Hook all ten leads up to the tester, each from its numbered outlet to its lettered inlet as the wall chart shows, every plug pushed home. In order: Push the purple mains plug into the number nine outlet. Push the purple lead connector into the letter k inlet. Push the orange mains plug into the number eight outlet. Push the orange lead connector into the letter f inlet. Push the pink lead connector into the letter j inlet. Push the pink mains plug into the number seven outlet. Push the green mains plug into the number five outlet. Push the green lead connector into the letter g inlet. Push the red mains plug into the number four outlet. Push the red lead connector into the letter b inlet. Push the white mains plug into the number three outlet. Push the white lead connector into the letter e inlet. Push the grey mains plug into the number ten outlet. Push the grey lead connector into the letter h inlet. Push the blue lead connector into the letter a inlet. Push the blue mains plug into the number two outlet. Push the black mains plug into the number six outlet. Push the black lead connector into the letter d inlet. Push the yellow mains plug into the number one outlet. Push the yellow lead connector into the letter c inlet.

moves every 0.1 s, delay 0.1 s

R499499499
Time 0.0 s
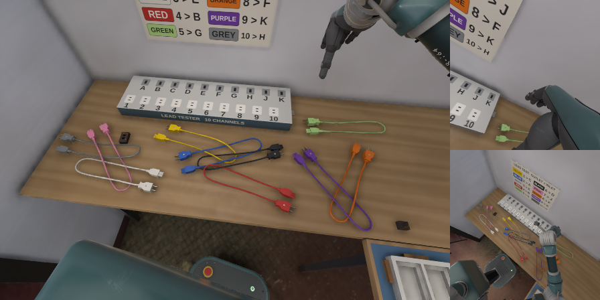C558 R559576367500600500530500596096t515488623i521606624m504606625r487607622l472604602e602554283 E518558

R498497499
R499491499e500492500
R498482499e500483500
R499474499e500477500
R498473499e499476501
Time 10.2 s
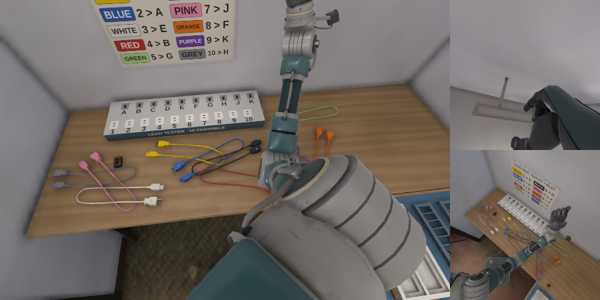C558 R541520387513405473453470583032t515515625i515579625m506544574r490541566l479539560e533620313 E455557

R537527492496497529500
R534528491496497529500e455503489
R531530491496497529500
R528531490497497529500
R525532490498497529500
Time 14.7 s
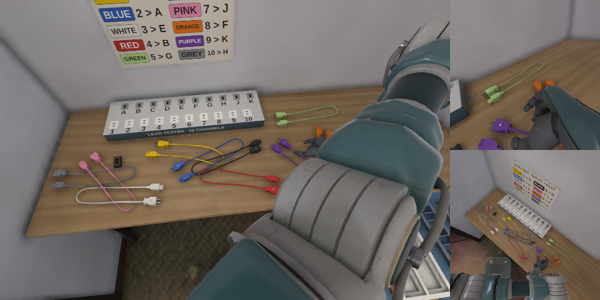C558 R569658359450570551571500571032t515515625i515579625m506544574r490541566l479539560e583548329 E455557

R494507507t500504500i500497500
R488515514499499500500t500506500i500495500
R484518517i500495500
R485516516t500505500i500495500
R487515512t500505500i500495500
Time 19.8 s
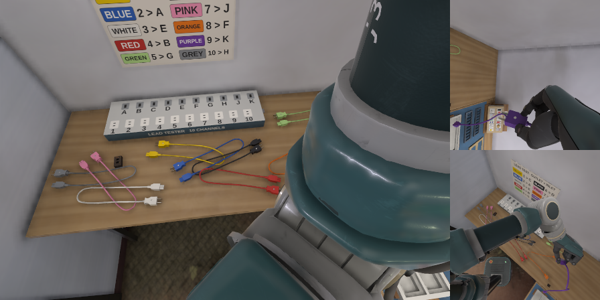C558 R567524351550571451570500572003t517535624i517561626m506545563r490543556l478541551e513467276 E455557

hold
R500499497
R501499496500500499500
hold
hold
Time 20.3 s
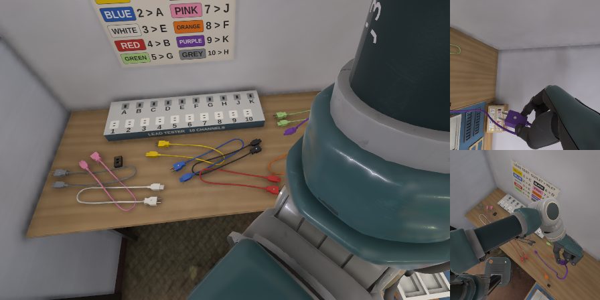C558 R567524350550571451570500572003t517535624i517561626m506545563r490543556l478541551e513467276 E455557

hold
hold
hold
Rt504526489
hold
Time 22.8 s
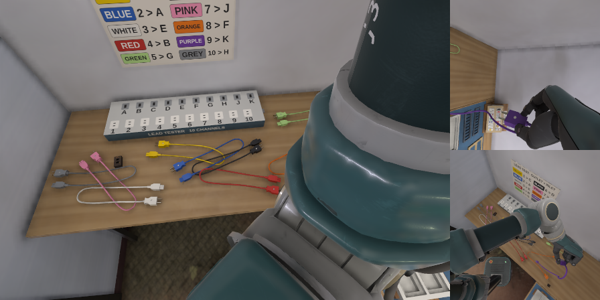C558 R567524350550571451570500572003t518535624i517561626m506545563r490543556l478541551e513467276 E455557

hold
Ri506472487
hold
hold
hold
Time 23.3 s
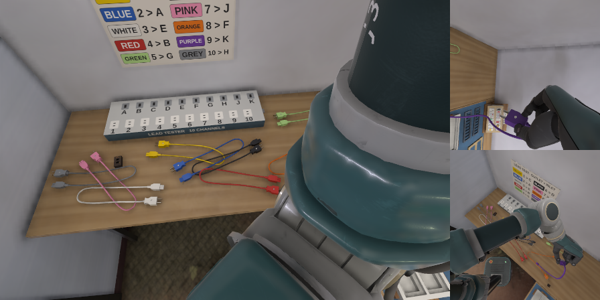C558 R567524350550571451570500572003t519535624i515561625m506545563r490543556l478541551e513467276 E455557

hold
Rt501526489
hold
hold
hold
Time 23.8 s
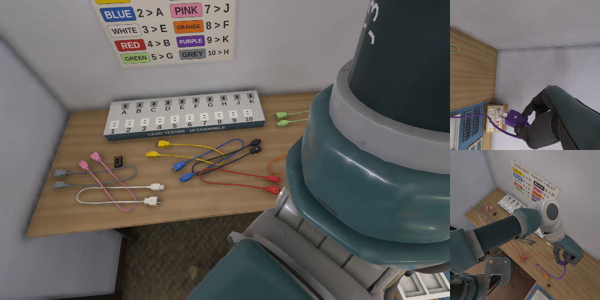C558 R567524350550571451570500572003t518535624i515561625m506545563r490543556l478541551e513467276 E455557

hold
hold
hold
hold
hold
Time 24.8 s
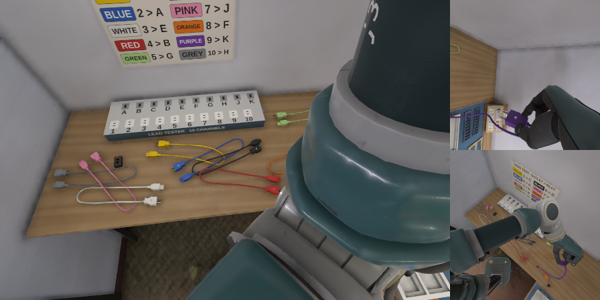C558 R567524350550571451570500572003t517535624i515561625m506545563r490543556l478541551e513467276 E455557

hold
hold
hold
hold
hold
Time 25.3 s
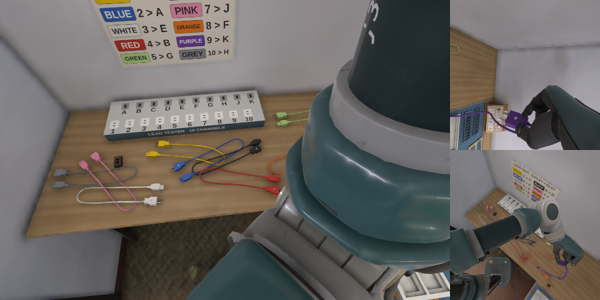C558 R567524350550571451570500572003t516535624i515561625m506545563r490543556l478541551e513467276 E455557

hold
hold
hold
hold
hold
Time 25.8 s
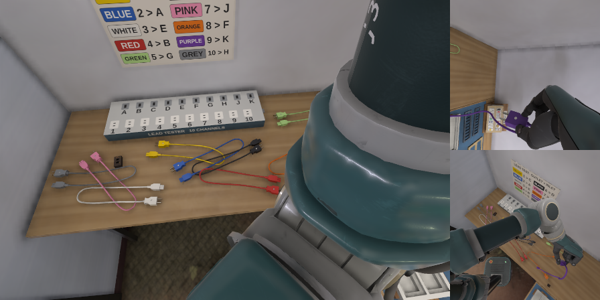C558 R567524350550571451570500572003t516535624i515561625m506545563r490543556l478541551e513467276 E455557

hold
hold
hold
hold
hold
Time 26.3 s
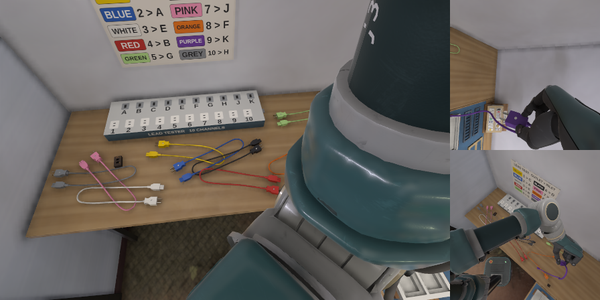C558 R567524350550571451570500572003t516535624i515561625m506545563r490543556l478541551e513467276 E455557

hold
hold
B502502500
B509508500
B521518499
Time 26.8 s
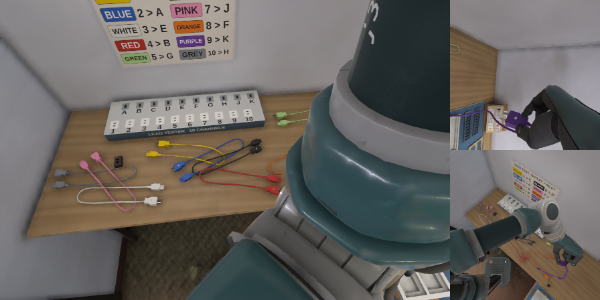C558 R567524350550571451570500572003t516535624i515561625m506545563r490543556l478541551e513467276 E455557

B533528499
R492499500 B542536499
Rt502520493i505476490 B545538500
Rt501512496i503484494 B543537500
Rt501511497i503486495 B536531500
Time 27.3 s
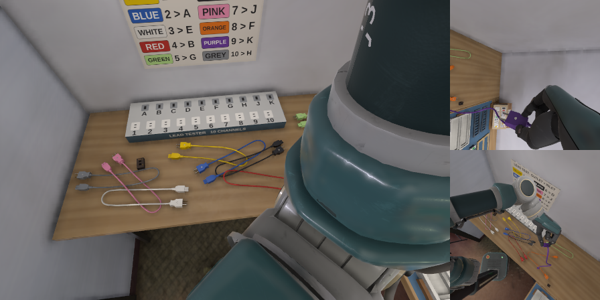C558 R566524350551571451570500572003t516534624i515561625m506545563r490543556l478541551e516467275 E455557

B526523499
Rt501513496 B513511499
hold
hold
hold
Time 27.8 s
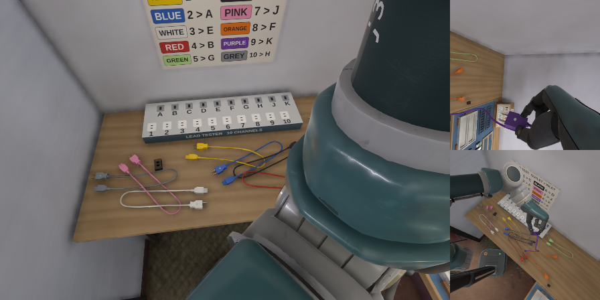C558 R568524350550571451570500572004t515533625i517560625m506545563r490543556l478541551e515467276 E455557

hold
hold
R496498498500500500500
Rt502514496i501487495
R502500498
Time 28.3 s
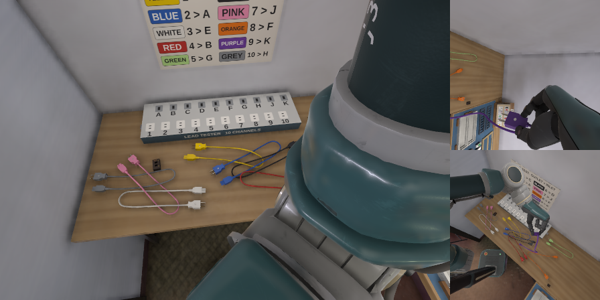C558 R567524350550571451570500572004t515533625i517560625m506545563r490543556l478541551e513467276 E455557

hold
hold
hold
R506524501e506501513
R513549505
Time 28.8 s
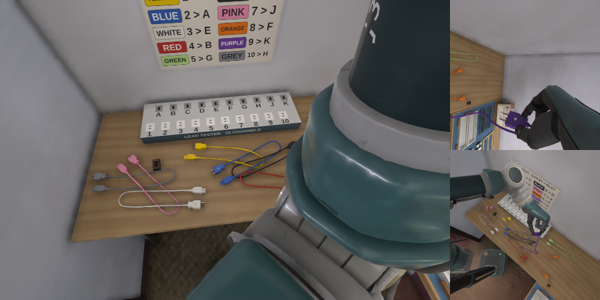C558 R567524351550571451570500572004t515533625i516560625m506545563r490543556l478541551e513467276 E455557

R519562507t503516495i502486495e505507536
R519561506500499500500t503518494i503483494e504509537
R513560504501496500500t503521493i503481493e500511537
R505559503501493500500t503524491i504478491e492514537
R495558504501489499500t504526490i505475489e483518536
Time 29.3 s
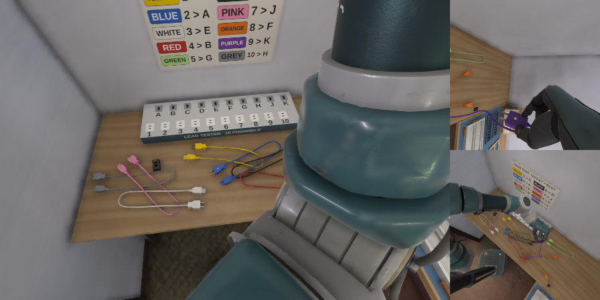C558 R575556355552571452567501574004t516534625i515560625m506545563r490543556l478541551e514471292 E455557

R487558506501486499500t503528488i505472487
R480557507502482500500
R477555507502481500500e444541533
R478548505501482500500e440548527
R481541502500485501500e458542521
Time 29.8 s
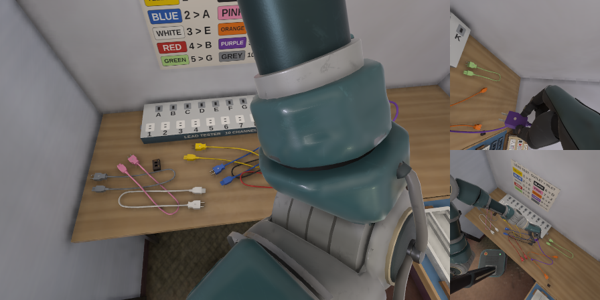C558 R567586359564571470544499590003t516535624i517561625m506545563r490543556l478541551e496485309 E455557

R484537501500487501500e495521520
R482543503501484501500e526508527
R477551508502480501500t504521492i502477490e535513536
R472555511502479501500e526527539
R471553513502480501500t505524490i501474488e500543533
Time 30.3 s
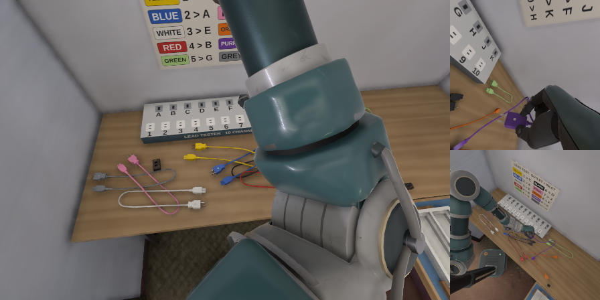C558 R557610362570571489516500599003t515535624i521560626m506545563r490543556l478541551e492497322 E455557

R475547516501482500500t507527489i498472486e473554521
R479541520501485500500e462557511
R483532527501489501500t509527488e474545507
R488524534500493501500t507528488i505474488e491532508
R493517540500496501500
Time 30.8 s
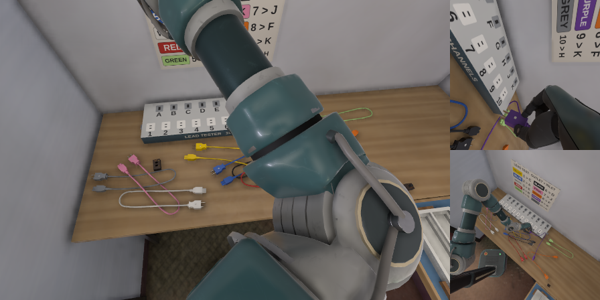C558 R546632374570571508490499599003t519534625i516560625m506545563r490543556l478541551e483522331 E455557

R494514542t501528488
R494513537501499500500
R495513531
R497516522t499527488
R498518516t498522491i504479491
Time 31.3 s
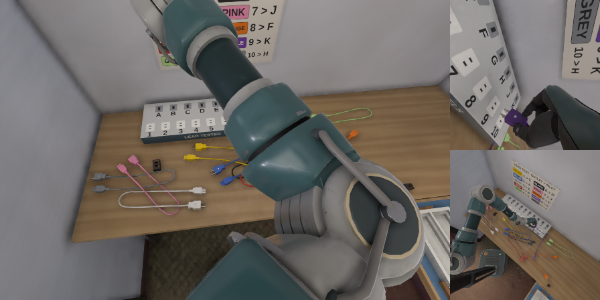C558 R543640393570571510487499599003t520534624i516560625m506545563r490543556l478541551e481534334 E455557

R499514508t498519493i503481493
Rt498512496i502487496
hold
hold
R500499499
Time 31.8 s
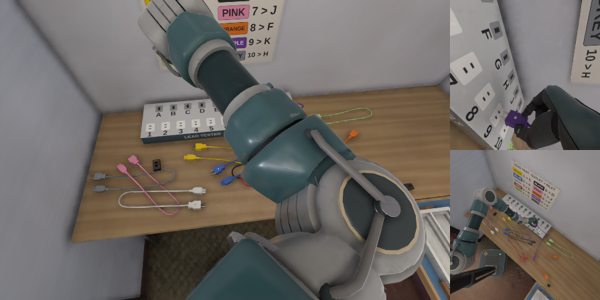C558 R542645397570571510487499599004t517534624i515561626m506545563r490543556l478541551e481541335 E455557

hold
R500501500499499497500
R500504501496496489500
R498507502494494485500
R497505501496495490500
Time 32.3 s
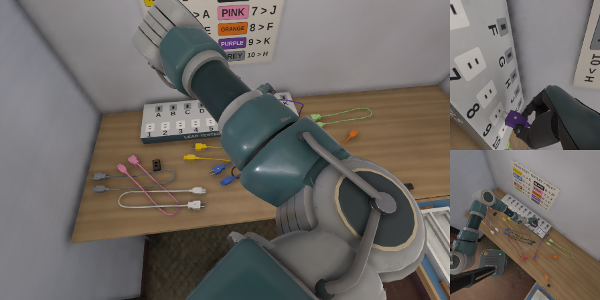C558 R542646397576565510483504599004t517534624i515561626m506545563r490543556l478541551e477545333 E455557

R499501500499498496500
hold
hold
hold
R500499498502500500500t499512496
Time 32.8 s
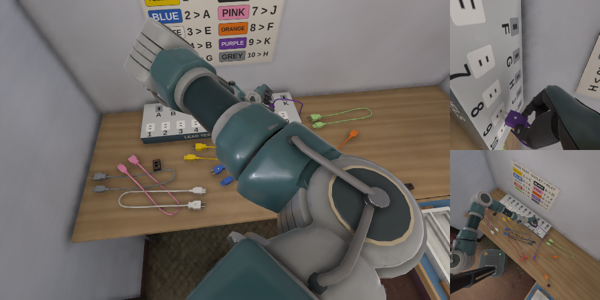C558 R542647398579560511481507598004t517534624i515561626m506545563r490543556l478541551e473552330 E455557

R501500497503501500500
R501502497
hold
R500502499
R500503498
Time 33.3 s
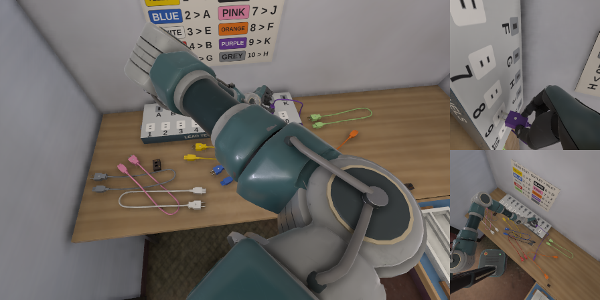C558 R542648398579560512482504598004t516534624i515561626m506545563r490543556l478541551e472553329 E455557

R500505498
R500506498t501514496i503484494
Rt502517495i503482493
R501505498t503520494i504479492
Rt504523492i504477491
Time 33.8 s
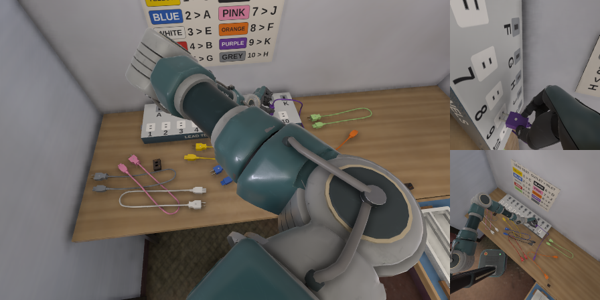C558 R542649399579559513482504598004t514534624i515560625m506545563r490543556l478541551e472555330 E455557

Rt505525490i505475489
Rt506527489i506472487
hold
R501502498500500500500e504499503
R500499499e501498501
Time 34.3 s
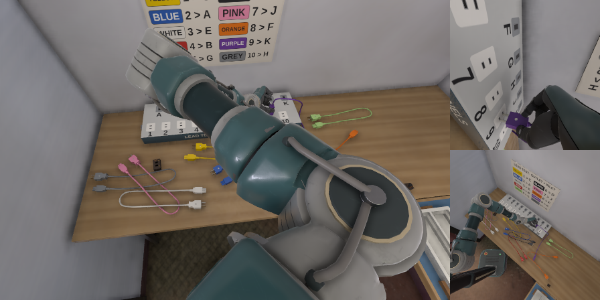C558 R542649399580559513481504598003t514535624i515561625m506545563r490543556l478541551e472556330 E455557

R500498499e500499500
R499497498e500498500
Re501499501
R500498498t503520493i504480492
Rt502512496i502487495
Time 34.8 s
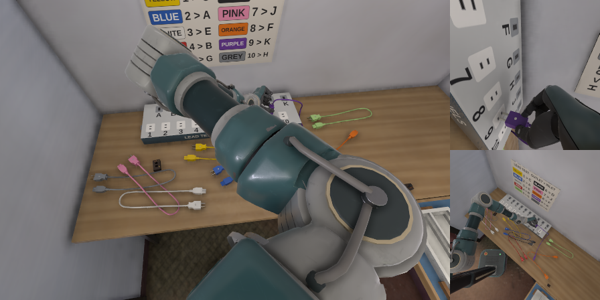C558 R542648398579559513482504598003t516534624i515560625m506545563r490543556l478541551e472554329 E455557

hold
Rt502513496
Ri502487496
hold
hold
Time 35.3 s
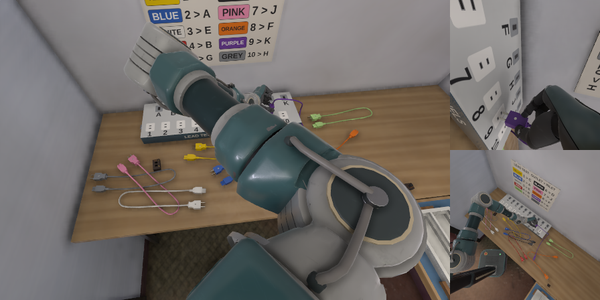C558 R542647398579559513482504598004t516533625i515561625m506545563r490543556l478541551e472553329 E455557

hold
hold
hold
R500498499
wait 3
R499498498
R499498496
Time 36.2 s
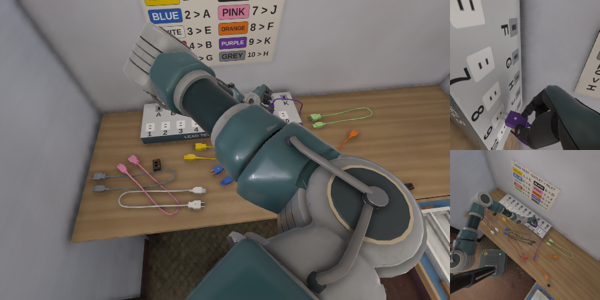C558 R542647398579559513482504598004t516534625i515561625m506545563r490543556l478541551e472553329 E455557

R499499496
R500501497
R500502499
R500503499
R500503499
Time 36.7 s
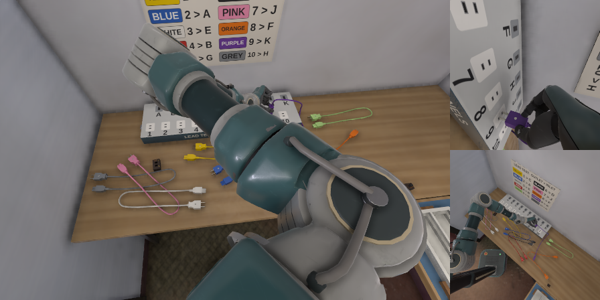C558 R541648398579559513481504598004t516534625i515561625m506545563r490543556l478541551e472553329 E455557

R500502498
R499500498
R498500497
R499501498
R500502498
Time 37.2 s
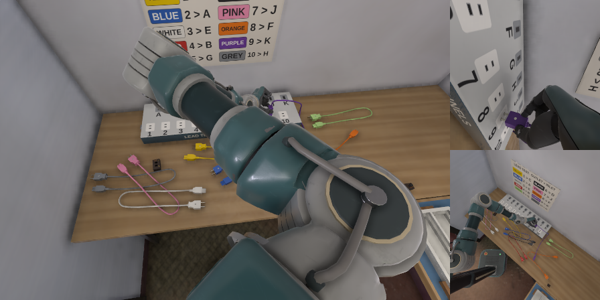C558 R541649398579559513482504598004t516534625i515561625m506545563r490543556l478541551e471555328 E455557

Rt501515496i503485495
R500501498t501517494i503482493
Rt502520493i504479492
Rt502523491i504477490
Rt503525490i505474489
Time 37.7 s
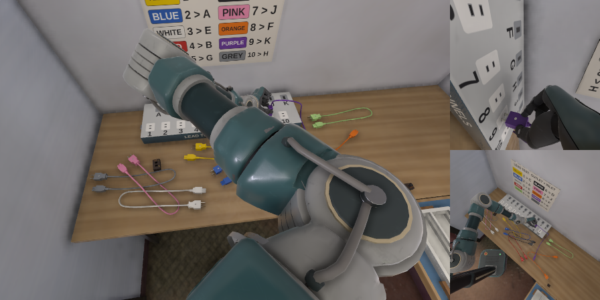C558 R541649398580559513482503598004t516534624i516561625m506545563r490543556l478541551e471555328 E455557

R501501498500500502500t503527488i505472487
R502500498499500508500
R502501498498501513500
R502504497498501511500
R500507496
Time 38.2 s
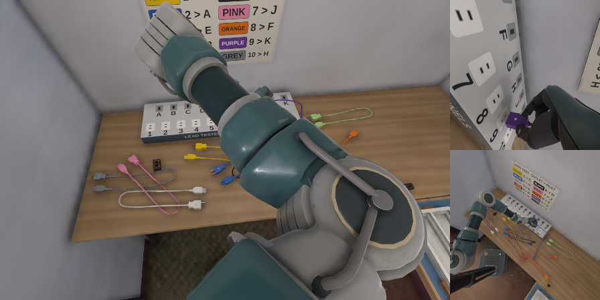C558 R541649398572568512482502598003t515535624i515561625m506545563r490543556l478541551e477548334 E455557

R500510495
R500510495
R501511494
R502513493
R502516493
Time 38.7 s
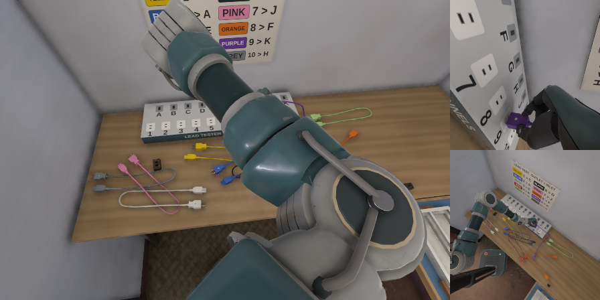C558 R541651399571569513482501598003t514536624i515562625m506545563r490543556l478541551e480548336 E455557

R503517492
R503517491
R503516489
R503516488496500501500
R503516488
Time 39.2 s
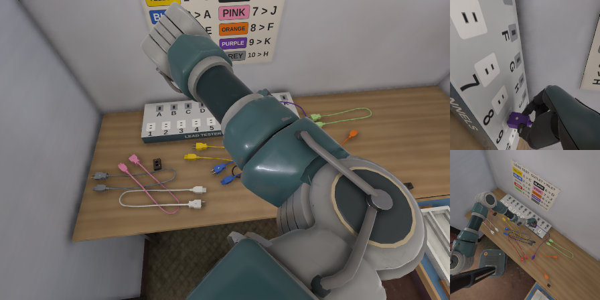C558 R541652398571569514481500598002t513537623i515564626m506545563r490543556l478541551e480549337 E455557

hold
hold
R503516489
hold
R504516489t506533483i508460480
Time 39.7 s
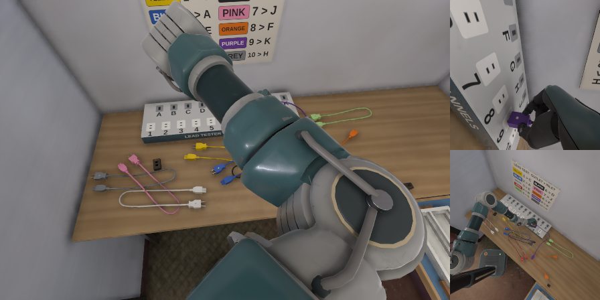C558 R541652398571569515481499598001t513538623i515565626m506545563r490543556l478541551e480549337 E455557

R504517488t507534481i509458478
R505519487t507535481i509458477
R506520487i509456477
R506518488
R504516487
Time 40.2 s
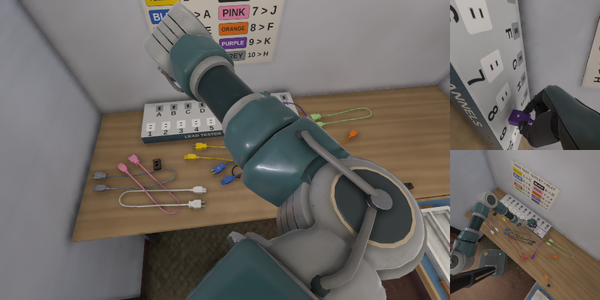C558 R542653397571569515481499598000t513542622i514569625m506545563r490543556l478541551e481550337 E455557

hold
R503516488
hold
hold
R503515490t506527484i509453479
R502510493497501500500t503514494i504476494
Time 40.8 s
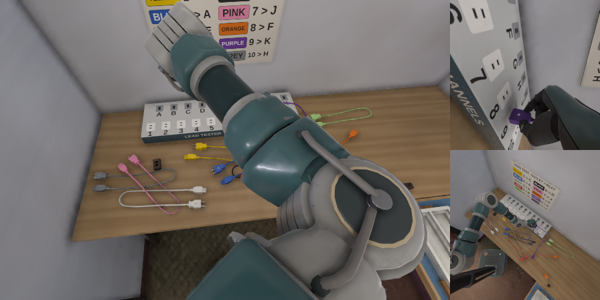C558 R542653396571569516480498598000t513544621i514571626m506545563r490543556l478541551e481550337 E455557

R501504497499500500500t500499500i500500501
R500500501499500500500i500502500
R500496504t500499499i500503500
R500495504t501500499i500502499
Rt500500499i500504500
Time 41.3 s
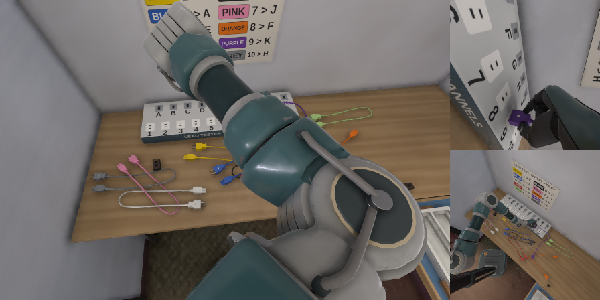C558 R542652396571569516481498598004t513539623i514572626m506545563r490543556l478541551e480549336 E455557

Rt500488501i501506500m500499505r500499502l501498502
Rt500483501i500503500m500498507r500498506l501498505
Rt501481501i501500500m500499508r500498504l500499504
Rt501491501i500496500m500500506r500499507l500499503
R499498498t501495501i501499500m500500504r500499505l500500502
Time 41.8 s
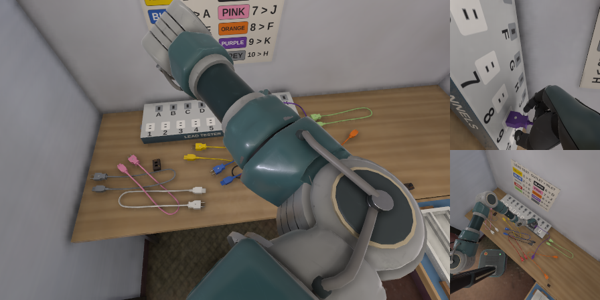C558 R542652397571569515481498598022t514523624i514577626m506543569r490541560l479540555e480548335 E455557

R493490496t500498501i500501500m500500503r500499505
R486480494t500498500r500500502l500500502
R483472489r500500501
R485468483l500500502
R488464477
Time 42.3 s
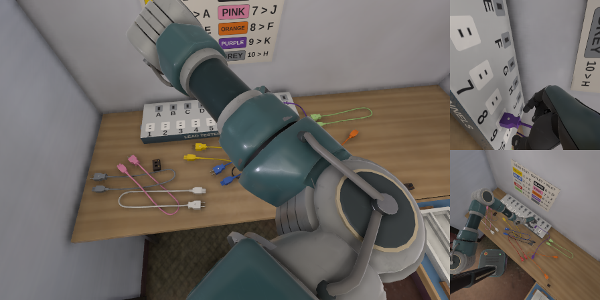C558 R537645395571569515480498598028t515517625i515577626m506543574r490540566l478539558e476542332 E455557

R491464474
R495476481l501500501
hold
hold
hold
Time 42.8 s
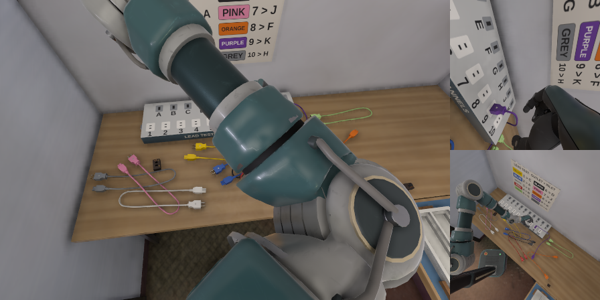C558 R533631386571569516481498598028t515517624i515577626m506543574r490540566l479539559e472528325 E455557

hold
hold
R502499498
R508500497500503500500
R520501495500508500500
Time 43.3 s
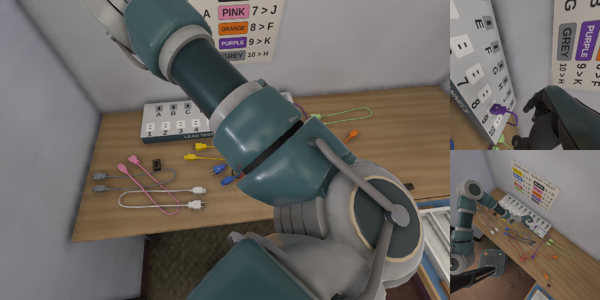C558 R533632386571569515481498598028t515517624i515577626m506543574r490540566l479539559e472529325 E455557

R534502492499513499500e501515506
R547501488499518499500e501521507
R555500484500523500500e502526508
R562497481502527501500e505531510
R565493480504530502500
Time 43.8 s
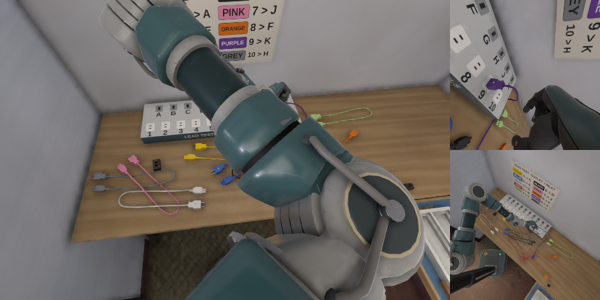C558 R552632381573569496507499600028t515517624i515577626m506543574r490540566l479539559e473535328 E455557

R565489481507531503500
R561484484511531504500
R555480488514530504500e509549506
R547476496517526505500e510551504
R538474505519522507500e516551504
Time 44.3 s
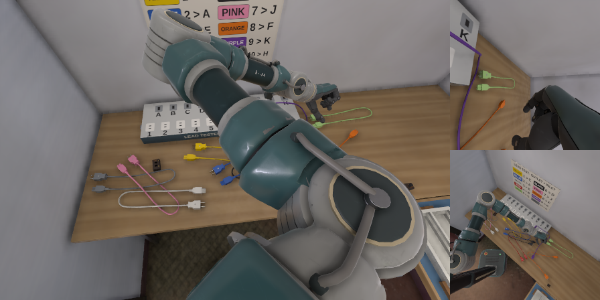C558 R584627373557576470558489581028t515517624i515577626m506543574r490540566l479539559e478553334 E455557

R529472514520517508500e519548503
R518470521520511509500e520544501
R507470527519506510500e521539500
R497472531516501510500e522535499
R489475532513498509500e522532498
